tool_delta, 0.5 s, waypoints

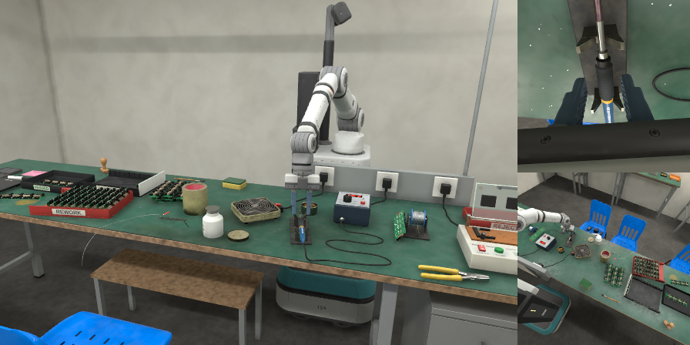R 142 486 1138, -2 98 -21, 100 0 -6, 36. Base. Camera 569, 0 30 95, 100 0 0

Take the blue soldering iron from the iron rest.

R499501533 B500500500
